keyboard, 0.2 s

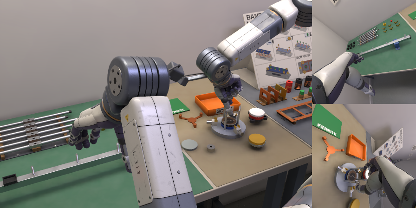R 232 578 976, 39 92 -7, 16 1 99, 38, tips 15 10 124, 15 83 126, 7 43 74, -10 40 66, -21 39 60. L -91 424 544, 0 100 0, 72 0 -70, 96, tips 15 12 123, 21 -106 124, 4 -106 125, -13 -107 122, -28 -104 102. Base. Camera 665, 0 50 86, 100 1 0

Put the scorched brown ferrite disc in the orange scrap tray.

R> d1 f22
